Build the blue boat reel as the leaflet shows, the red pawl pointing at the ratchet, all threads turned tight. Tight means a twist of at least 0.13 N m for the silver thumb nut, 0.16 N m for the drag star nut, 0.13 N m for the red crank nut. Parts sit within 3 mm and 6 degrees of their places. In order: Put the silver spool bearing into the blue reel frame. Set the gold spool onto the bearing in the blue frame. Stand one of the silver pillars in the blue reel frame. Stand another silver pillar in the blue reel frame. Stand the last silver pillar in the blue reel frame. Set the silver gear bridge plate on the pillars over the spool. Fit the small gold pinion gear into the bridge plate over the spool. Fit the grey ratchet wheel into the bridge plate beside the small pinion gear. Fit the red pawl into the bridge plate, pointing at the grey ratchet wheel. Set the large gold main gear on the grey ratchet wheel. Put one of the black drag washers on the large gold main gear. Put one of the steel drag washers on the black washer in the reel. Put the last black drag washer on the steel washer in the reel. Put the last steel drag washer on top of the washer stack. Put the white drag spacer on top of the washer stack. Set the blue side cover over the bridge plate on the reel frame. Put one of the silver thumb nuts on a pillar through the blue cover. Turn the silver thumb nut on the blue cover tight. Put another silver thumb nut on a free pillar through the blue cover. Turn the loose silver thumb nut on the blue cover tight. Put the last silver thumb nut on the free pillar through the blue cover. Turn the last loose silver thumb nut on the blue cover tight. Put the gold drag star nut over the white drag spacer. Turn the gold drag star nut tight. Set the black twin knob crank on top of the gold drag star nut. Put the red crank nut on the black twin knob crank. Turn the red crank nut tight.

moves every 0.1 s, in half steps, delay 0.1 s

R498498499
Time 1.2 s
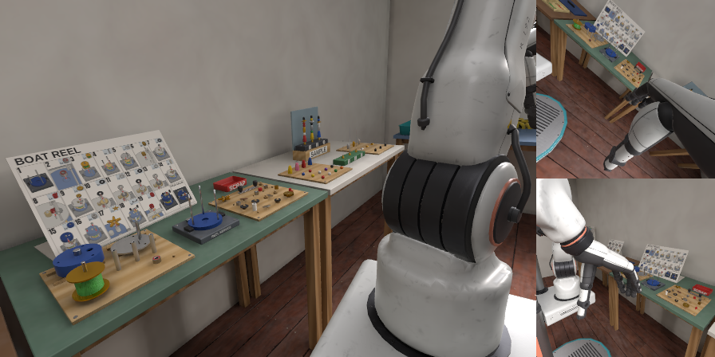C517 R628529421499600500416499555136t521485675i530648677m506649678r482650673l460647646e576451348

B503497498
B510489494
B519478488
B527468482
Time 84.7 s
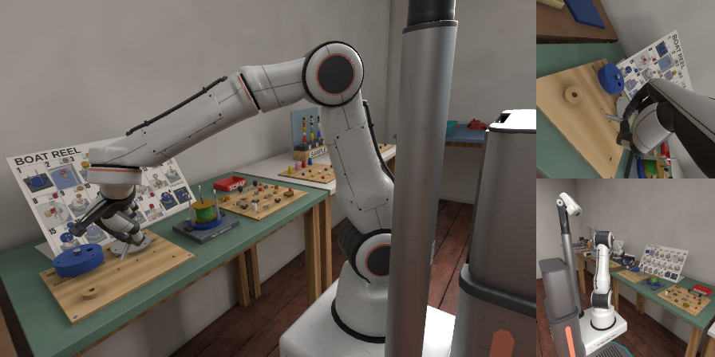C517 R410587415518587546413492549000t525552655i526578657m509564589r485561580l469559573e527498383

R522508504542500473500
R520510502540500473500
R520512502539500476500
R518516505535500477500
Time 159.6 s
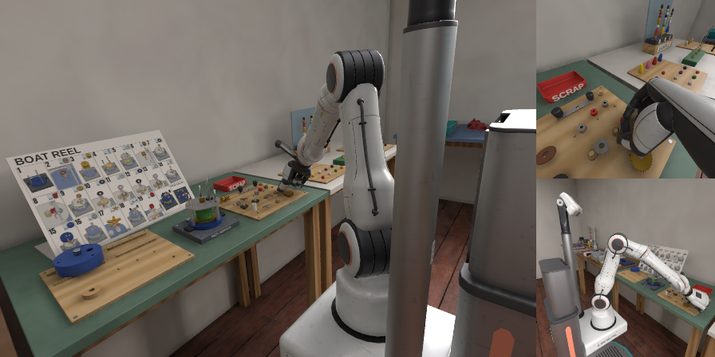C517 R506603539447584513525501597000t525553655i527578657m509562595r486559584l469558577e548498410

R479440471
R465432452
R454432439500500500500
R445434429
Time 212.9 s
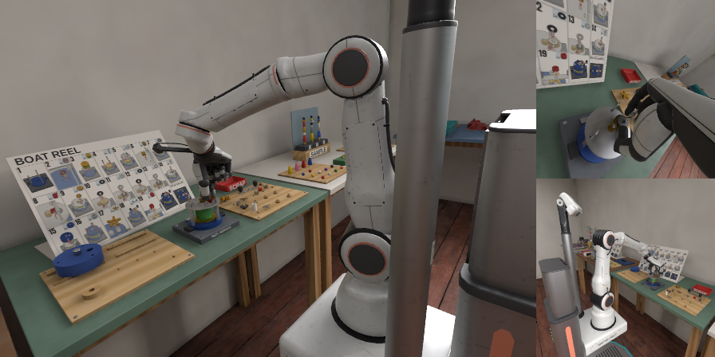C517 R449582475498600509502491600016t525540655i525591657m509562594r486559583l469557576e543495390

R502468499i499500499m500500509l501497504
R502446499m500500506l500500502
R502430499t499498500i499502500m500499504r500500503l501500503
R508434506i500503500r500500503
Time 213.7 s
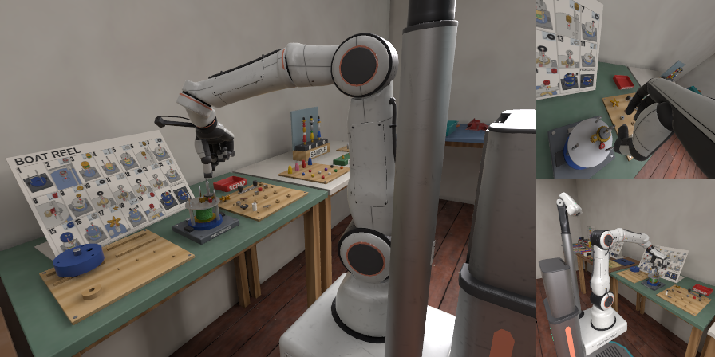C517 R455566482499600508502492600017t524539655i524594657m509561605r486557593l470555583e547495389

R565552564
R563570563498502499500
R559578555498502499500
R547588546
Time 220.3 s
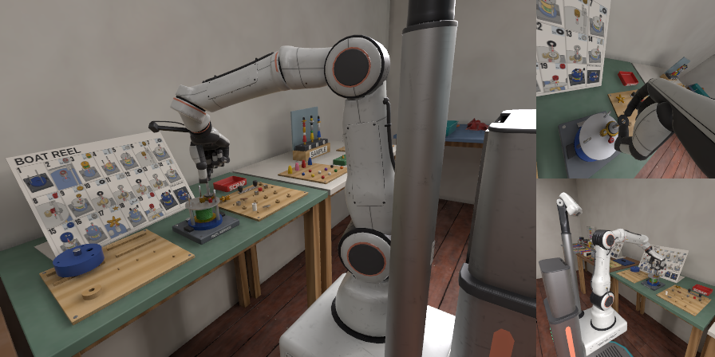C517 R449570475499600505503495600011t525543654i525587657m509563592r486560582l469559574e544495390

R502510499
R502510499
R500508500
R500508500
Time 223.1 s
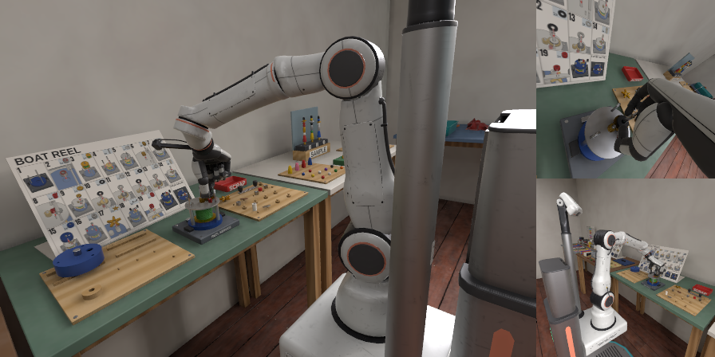C517 R448581475499600505503495600015t524540655i525590657m509563593r486559582l469558574e542495391

Rm500499510r500499505
R502490499m499500507
R502476499m499500505r500500503l501500502
R502456501l501500502
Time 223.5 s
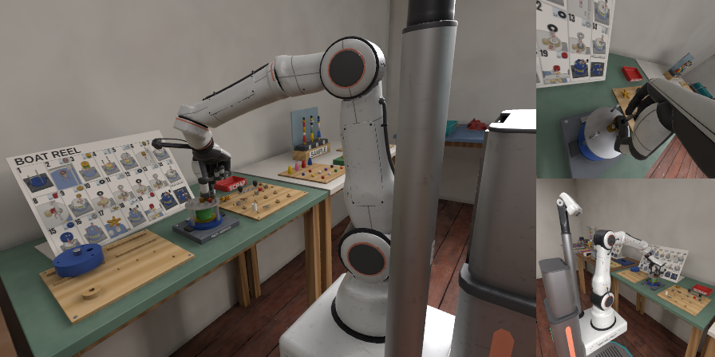C517 R448579475499600505503495600014t524542655i524592657m509562603r486558588l469556579e542495391

R502440501m500500502r500500503l501500502
R507440502t500496500i500503500r500500503l500500502
R512456505499498498500r500500503l500500502
R527480515499492498500l500500502
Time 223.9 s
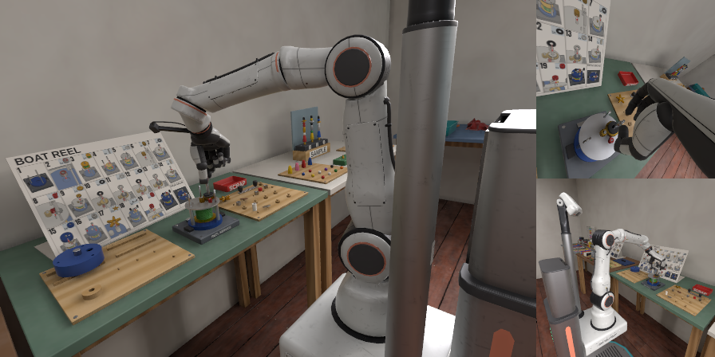C517 R449568475500600505502495600018t524539655i524595657m509562605r486558592l469556582e545495390

R549504525500484500500r500499502l501500502
R569524534498480501500
R583540540500476500500l501499502
R586552541501476502500
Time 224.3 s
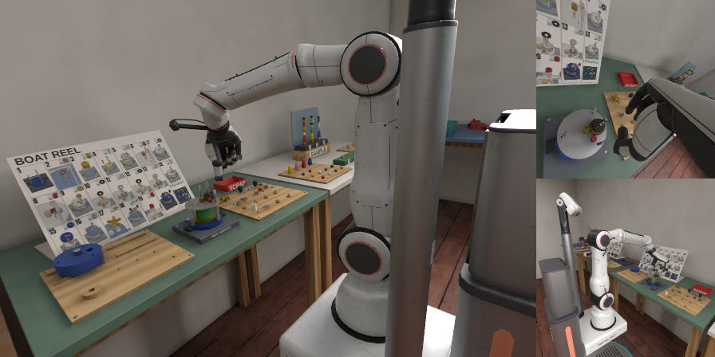C517 R463572482500600503487497599020t524537655i524595657m509562605r486557594l470556584e553495385

R583556540501476502500
R584562542500476500500
R581564540502476499500
R576564538502478499500
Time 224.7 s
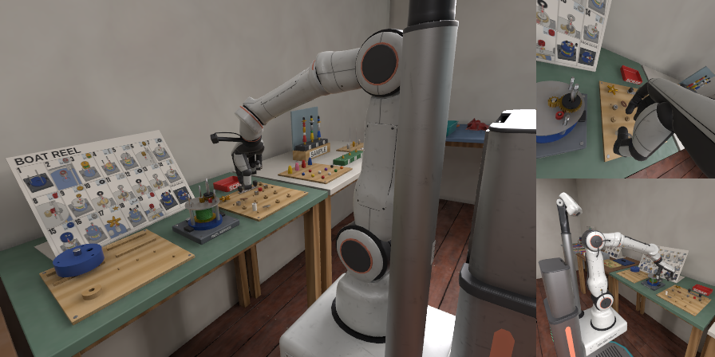C517 R480585491498600502469497595020t524538655i524595657m509562605r486557594l470555585e556495380

R574564536502480499500
R564560531502484499500
R546548522502488501500
R529532512
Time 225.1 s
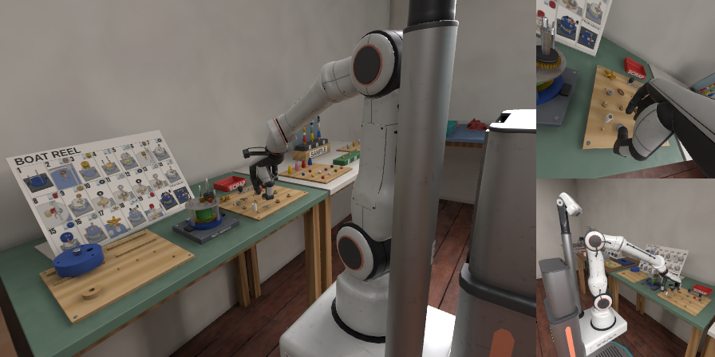C517 R492598497497600503456497590020t524538655i524595657m509562605r486557594l470555585e553495382

R512514507502498499500
hold
hold
hold
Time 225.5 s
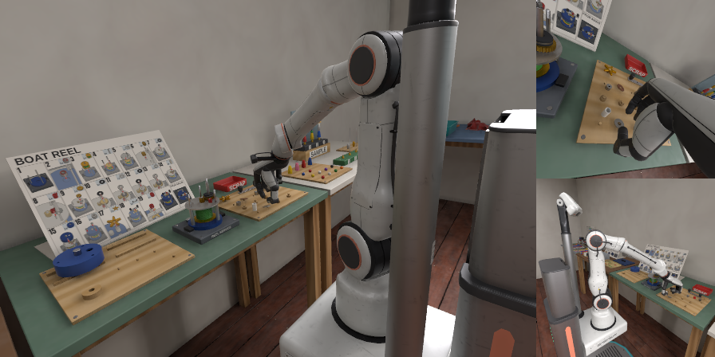C517 R494600498498600503455496589020t524538655i524595657m509562605r486557594l470555585e553495382

hold
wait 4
R499500498
hold
hold
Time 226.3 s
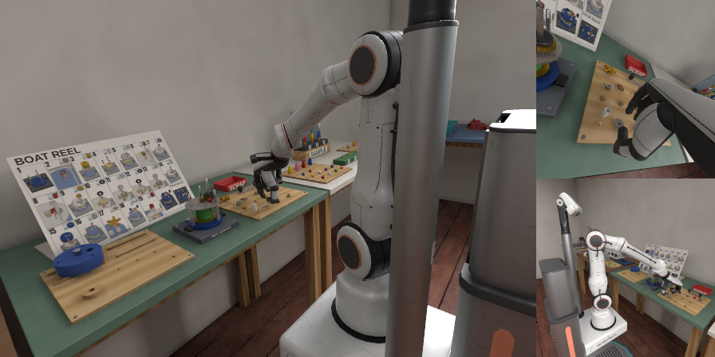C517 R494600498498600503455496589020t524538655i524595657m509562605r486557594l470555585e553495382

hold
R502518499
R502536499
R502538499498500501500
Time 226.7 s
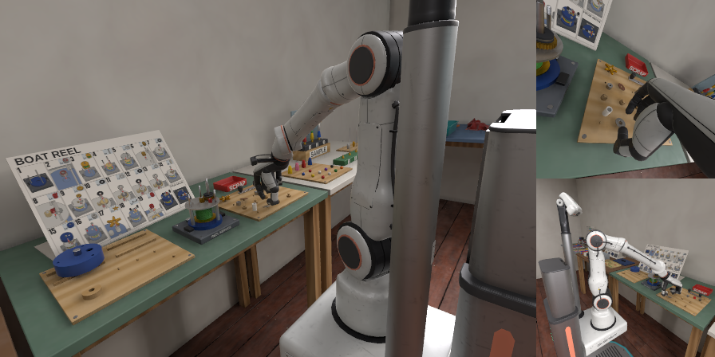C517 R494604498498600503455496589020t524538655i524595657m509562605r486557594l470555585e552495384

R502526499
R502512499
hold
hold
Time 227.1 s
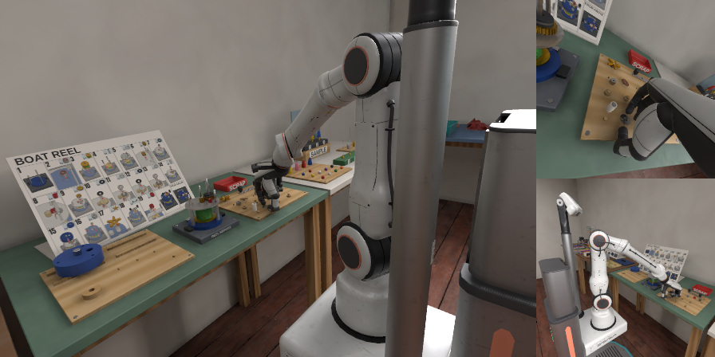C517 R494607498497600503455497589020t524538655i524595657m509562605r486557594l470555585e551495386

Rt500505500i500494500
hold
Ri501494500
Rt500502500i501494500
Ri501494500
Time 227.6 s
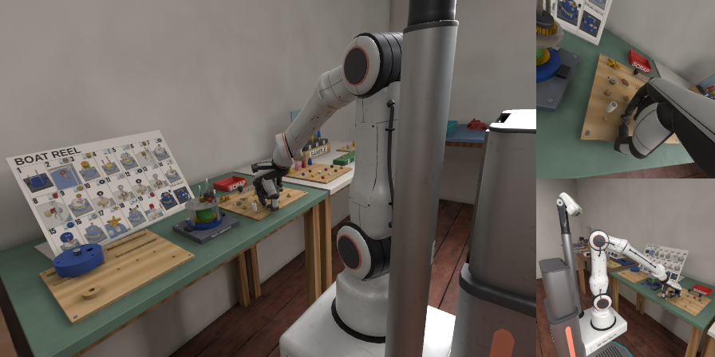C517 R494607498497600503455497589011t525543655i525588657m509562605r486557594l470555585e552495386

Rt500502500i500494500
R499502498t500499500i500498499
Rt500502498i500497497m500500498r500500498l500501498
R502502499t500503498m500500495r500500496l501500496
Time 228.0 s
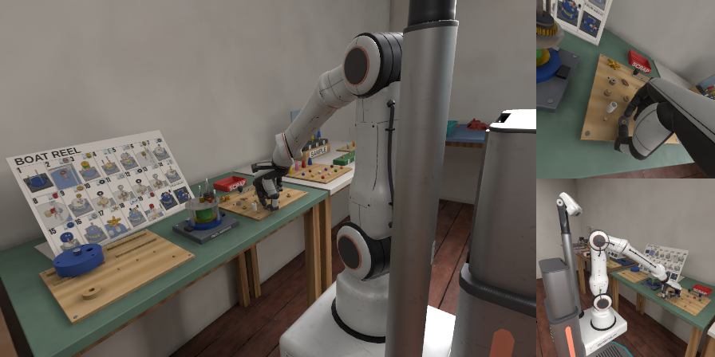C517 R494607498497600503455496589010t524542655i525586657m509562605r486557594l470555584e552495386

Rt501505498i501495498r500500496l501501496
Rt500505499m500500495r500500496l501501496
R500500500m500500496r500500496l501501496
R500502500m500500496r500500496l500501497
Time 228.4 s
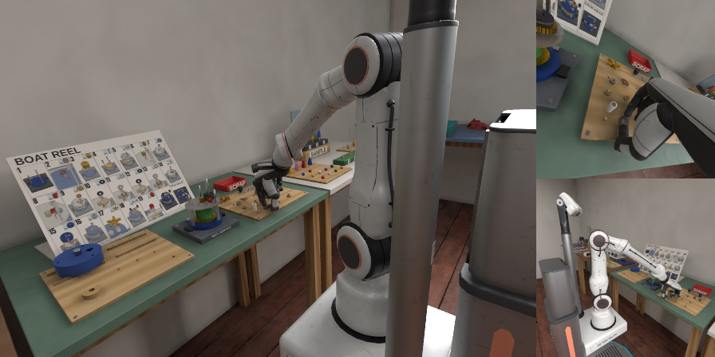C517 R494607498497600503455497589010t525542655i525586657m509562598r486557588l470557579e551495386

Rm500500496r500501496l500501497
Rm500500496r500501496l500501497
hold
Rm500501497r499502498l500501498
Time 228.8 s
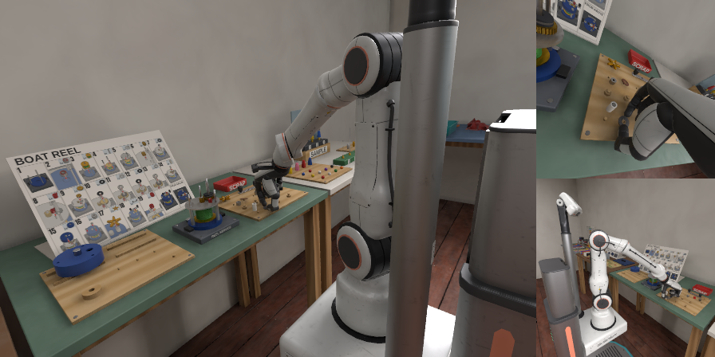C517 R494607498497600503455497589010t525542655i525586657m509562593r486558583l470558575e551495386

R500500500
hold
Rm500501500r500502499
hold
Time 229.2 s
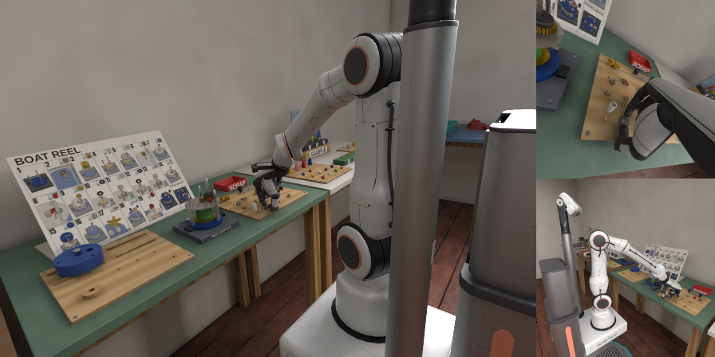C517 R494607498498600503455497589011t524542655i525586657m509563591r486560582l469559574e551495386

hold
R500484500t500503499i500497499m500500502r500499501l501499501
R499466498m500499503r500499502l501499502
R492444494500502500500m500499503r500499503l501499503
R482428489500506500500m500499503
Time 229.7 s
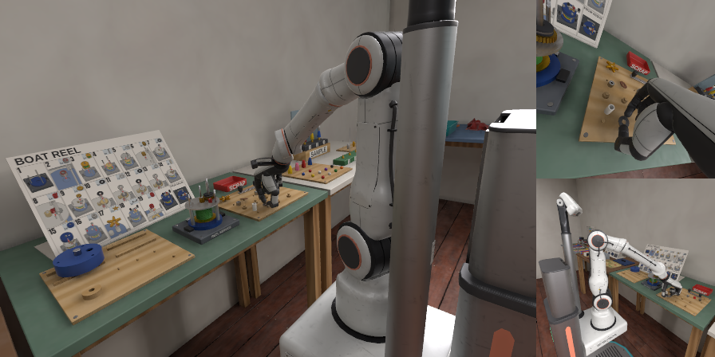C517 R493601497497600503456497590011t524542655i525586657m509563594r486559584l470558576e553495383

R463418480500512500500
R446414473498516501500
R431416466498520501500t501504499
R424426462498522501500t501505498i501496498m500501499
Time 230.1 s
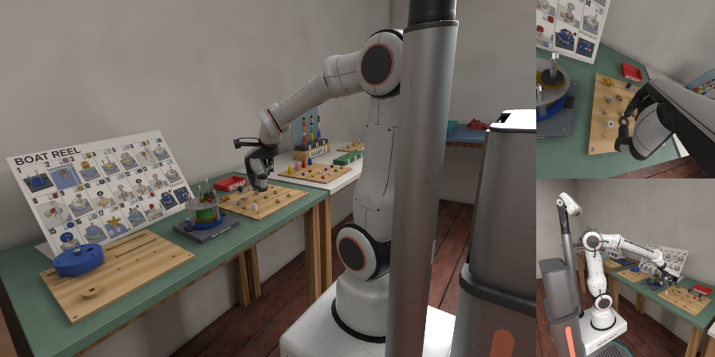C517 R482583492497600503467497594011t524542655i525586657m509562596r486559585l470557577e557495378

R418432458499524502500i501495498m500501498r499500498l500500499
R414438457499524502500t500505498m500501497l500501498
R411444456499526502500r500501497
R411452456497526503500m500500498r500501498
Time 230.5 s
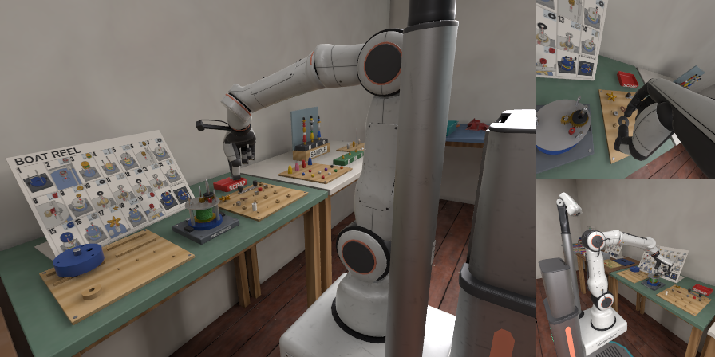C517 R465569483497600504486496599011t525542655i525586657m509563593r486559583l469558575e555495383

R416464456497524503500l501500499
R426480462498520501500
R450500473498514501500
R475514487498506501500
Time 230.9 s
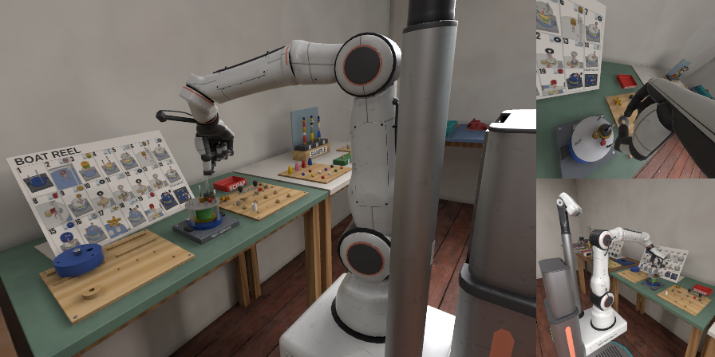C517 R449564475496600504502496600011t525542655i525586657m509563592r486560582l469558574e546495389

R493514496
hold
hold
hold
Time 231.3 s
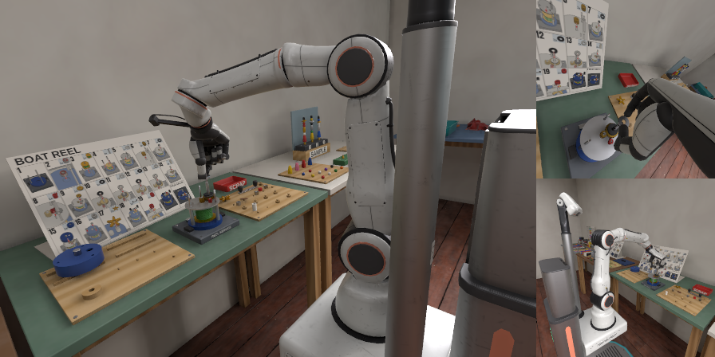C517 R448566475496600504502496600011t525542655i525586657m509563592r486560582l469558574e545495389

hold
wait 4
R504498501
hold
hold
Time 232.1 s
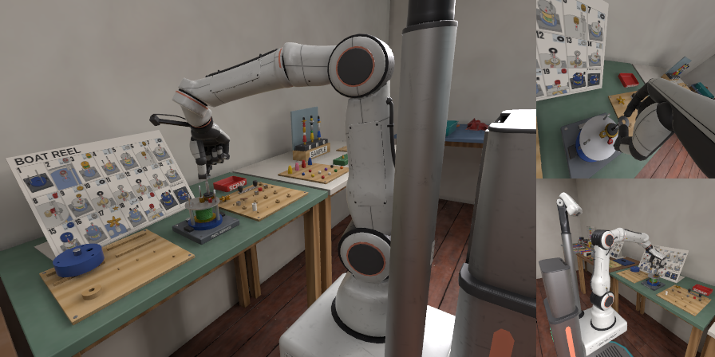C517 R448566475496600503502497600011t525542655i525586657m509563592r486560582l469558574e546495389

hold
R502500499
R502504499504502499500
R502508499506502500500
R502512499
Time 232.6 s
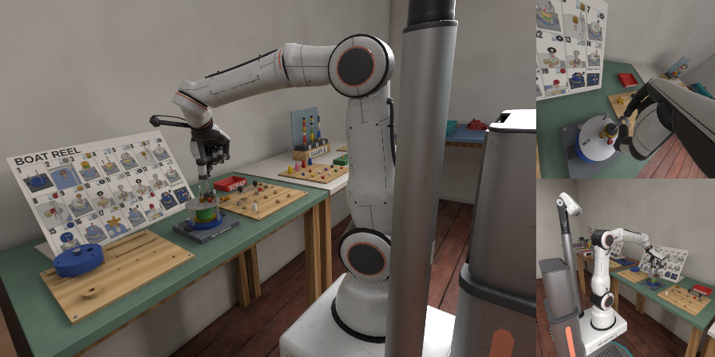C517 R448567475496600506503494600011t525542655i525586657m509563592r486560582l469558574e546495389

R502510501
R502510501
R502510499
R502510499
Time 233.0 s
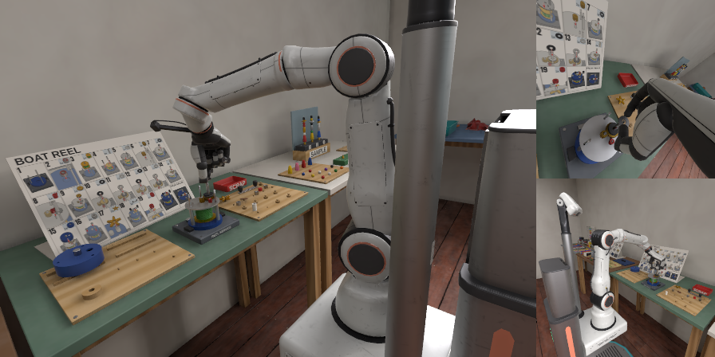C517 R448570475496600506503494600011t525542655i525586657m509563592r486560582l469558574e546495389

R502510499
R502510499
R502510499
R502508499t500504499
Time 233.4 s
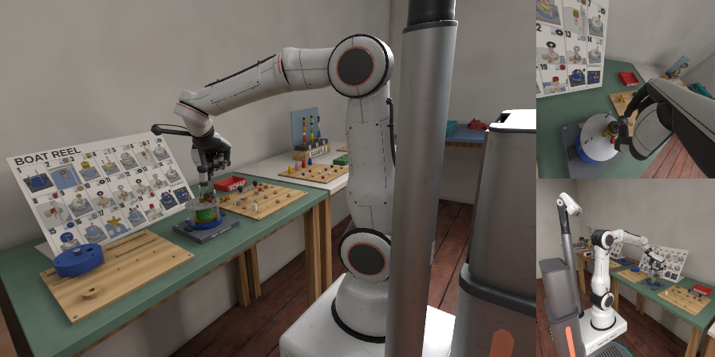C517 R449572475496600506503494600010t524543655i525585657m509563592r486560582l469558574e545495389

R500510500i500496499m500500501r500500501l500500501
R500510500
R500510500m500500502
R502510501r500500501l501499501
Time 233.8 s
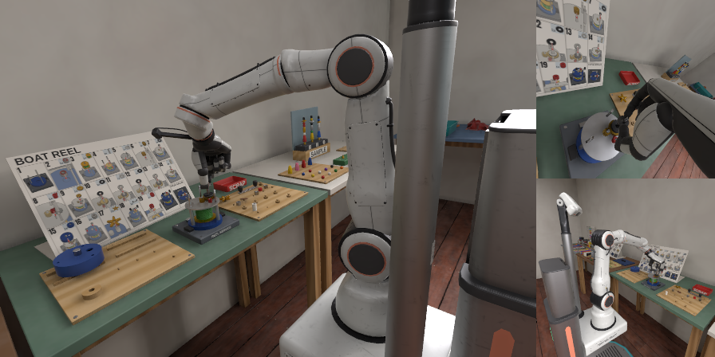C517 R448574475496600506503494600010t524543655i525585658m509563593r486560583l469558575e545495390

R502510501i501496498
R500510500l501500500
R500510500m500500499r500500499
R500510500
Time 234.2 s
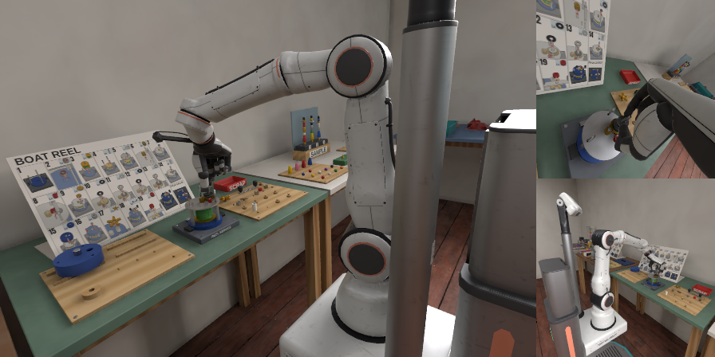C517 R448577475496600506503494600010t524542655i525585658m509563594r486560583l470558576e545495390

R502510499t501505498l500500499
R502510499m500500499r500501499
R500512500l500501499
R500512500m500500499r499501499
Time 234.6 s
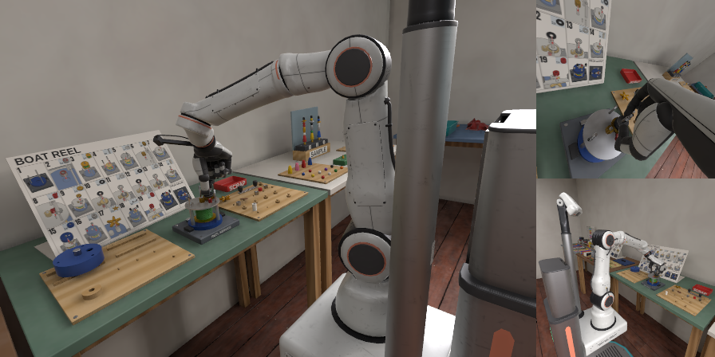C517 R449579475496600506503494600010t524543655i525585658m509563592r486560582l469558575e544495390

R500508500
hold
hold
hold
hold
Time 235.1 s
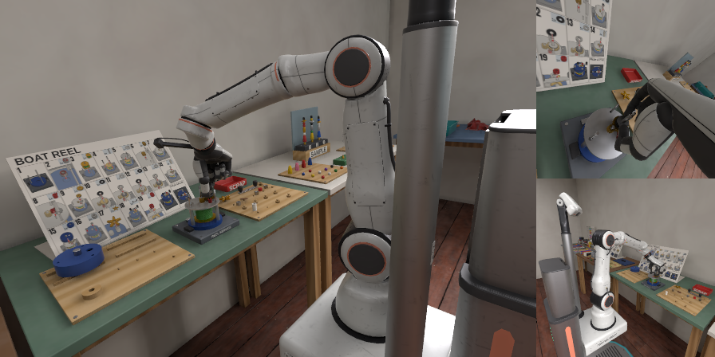C517 R448580475496600506503494600010t524543655i525585658m509563592r485561582l469559574e544495390

Rt501504499
Rt500502499i500498499
Rt500499500i500501500
hold
Rt500498500i500502500
Rt500497500i500503500
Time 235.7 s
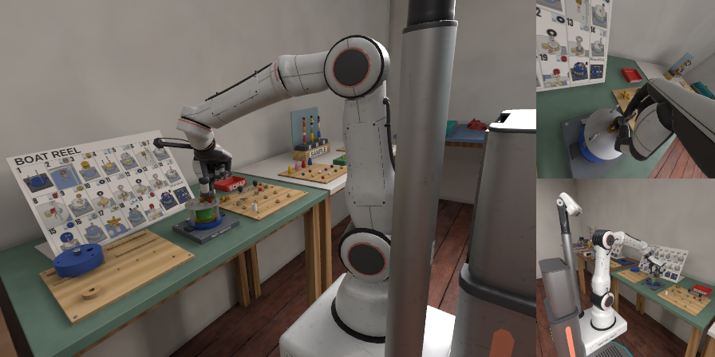C517 R448580475496600506503494600012t524541655i525586658m509563592r485561582l469559574e544495390

Rt500498500i499506500m500499506r500497504l500499502
Rt500501500i499504499m500500508r500498506l501496505
Rt501502500m500499510r500500506l501497505
Rm500500507r500500505l501499503
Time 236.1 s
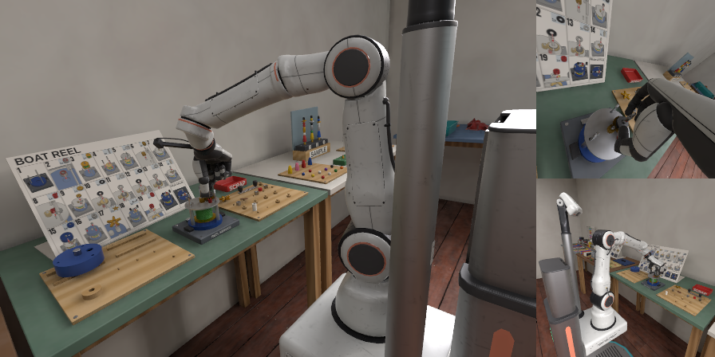C517 R448580475496600506503494600015t524541655i524591657m509562600r485559587l469555579e544495390

Rm500500503l501500502
R502486501t500501500m500500502r500500503l501500502
R502470501m500500502r500500503l501500502
R502450499l500500503
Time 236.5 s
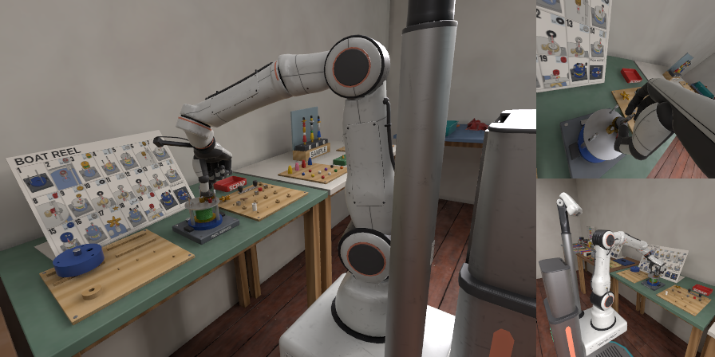C517 R448577475496600506503494600013t525542655i524591657m509561604r486559592l470555582e544495390

R502436499i500499500r500499502l500500503
R507440502
R512458507499500498500t500503499i500497499m500500499r500499499l501500500
R530488516t500503500i501496500m500500501r500499500l501500500
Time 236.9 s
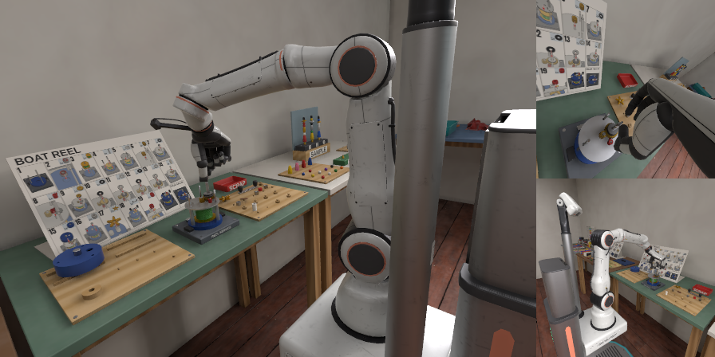C517 R449566476496600506503494600012t524543655i525590657m509562605r486558593l469555584e546495389

R552516528499500498500t500501499i500498499m499500500
R570540537499500498500t500499500i500499500m500500501r500500501
R577552541499500498500
R582566542499500498500t500502500i500497500m500500499r500500499l500500499
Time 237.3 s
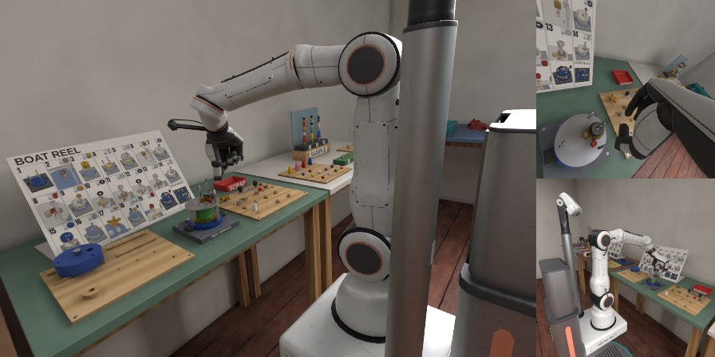C517 R463573483498600505503495600010t524544654i525588656m509561605r486557594l470555584e551495386

R579570541499500498500t500502500i500499500m500501500r500500501l500500501
R572574539i500498499r500500499l501500500
R570578537501502496500i500501500r500500501l500500501
R554568527
